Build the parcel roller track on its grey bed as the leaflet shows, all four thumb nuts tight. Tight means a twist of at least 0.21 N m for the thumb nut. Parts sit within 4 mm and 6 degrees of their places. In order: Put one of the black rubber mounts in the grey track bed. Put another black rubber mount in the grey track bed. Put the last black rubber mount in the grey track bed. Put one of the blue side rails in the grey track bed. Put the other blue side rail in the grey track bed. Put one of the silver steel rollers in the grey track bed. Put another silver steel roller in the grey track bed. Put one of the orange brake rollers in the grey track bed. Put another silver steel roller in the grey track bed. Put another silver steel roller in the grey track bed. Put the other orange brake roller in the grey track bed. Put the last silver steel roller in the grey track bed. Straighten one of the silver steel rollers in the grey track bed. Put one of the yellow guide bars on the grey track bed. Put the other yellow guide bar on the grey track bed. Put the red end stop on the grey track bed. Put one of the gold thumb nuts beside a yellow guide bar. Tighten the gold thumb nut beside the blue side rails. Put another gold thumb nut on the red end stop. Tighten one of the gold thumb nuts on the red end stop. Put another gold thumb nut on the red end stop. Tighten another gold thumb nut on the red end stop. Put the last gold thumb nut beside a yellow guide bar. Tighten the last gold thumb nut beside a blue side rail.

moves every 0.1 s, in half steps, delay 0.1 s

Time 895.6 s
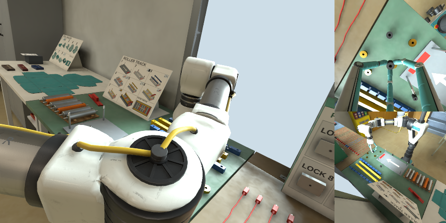C523 R522591381500600500419500558018t500485699i513508699m487507699e503536296

R432448585
R436456578
R443466571e492478563
R456482553e493476543
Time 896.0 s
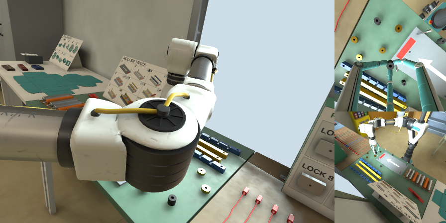C523 R511584395500600500419500558018t500485699i513508699m487507699e502532309

R468492537e494480525
R482500517m515494495
hold
hold
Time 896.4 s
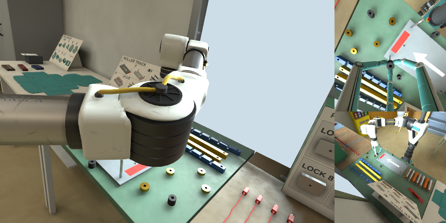C523 R507583400500600500419500558018t500485699i514507699m487508699e502529313

hold
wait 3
R497500501
R498502499
R498506499
